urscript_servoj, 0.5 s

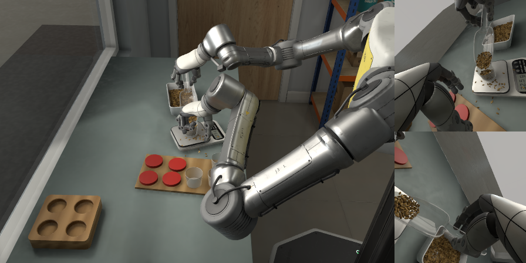R joints 45 33 -44 111 20 -91 23, 680 -149 166, 18 -35 -92, 88 48 -1, 15, tips 16 35 134, 26 66 135, 7 66 135, -11 47 60. L joints 41 34 -56 127 22 -94 64, 559 62 123, 0 0 -100, -97 23 0, 66, tips 12 -10 134, 25 -92 135, 7 -91 135, -11 -43 71. Torso joints 725. Base. Camera 210 951 863, 29 -74 -61, -93 -36 0
servoj([0.7774, 0.5729, -0.7699, 1.9407, 0.3573, -1.5825, 0.4069]) # right
rq_move(218) # right
set_thumb([0.016, 0.035, 0.134]) # right
set_index([0.026, 0.066, 0.135]) # right
set_middle([0.007, 0.066, 0.135]) # right
set_ring([-0.011, 0.047, 0.060]) # right
servoj([0.7152, 0.5957, -0.9726, 2.2098, 0.3826, -1.6352, 1.1201]) # left
rq_move(94) # left
set_thumb([0.012, -0.010, 0.134]) # left
set_index([0.025, -0.092, 0.135]) # left
set_middle([0.007, -0.091, 0.135]) # left
set_ring([-0.011, -0.043, 0.071]) # left
set_torso([0.725])
set_base([0.000, 0.000, 0.0000])

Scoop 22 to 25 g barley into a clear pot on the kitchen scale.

servoj([0.8295, 0.5391, -0.9317, 1.9739, 0.1213, -1.6947, 0.4137]) # right
rq_move(254) # right
set_thumb([0.015, 0.059, 0.125]) # right
set_index([0.024, 0.054, 0.130]) # right
set_middle([0.006, 0.056, 0.130]) # right
set_ring([-0.011, 0.046, 0.061]) # right
servoj([0.7161, 0.5945, -0.9733, 2.2090, 0.3825, -1.6359, 1.1203]) # left
set_ring([-0.011, -0.044, 0.071]) # left
set_base([0.000, 0.000, 0.0001])
